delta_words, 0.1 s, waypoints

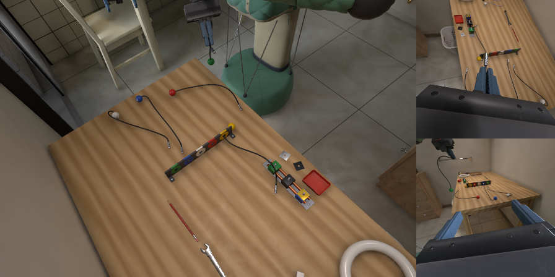R -458 695 1118, 35 15 -92, -91 -18 -38, 110. L -55 593 714, 16 71 -69, -97 0 -23, 4. Camera 1642, -9 86 50, 100 10 0

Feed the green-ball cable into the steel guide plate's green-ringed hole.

R right 0 tipaway 0 L left 19 up 51 away 10 ccw 1 close 4
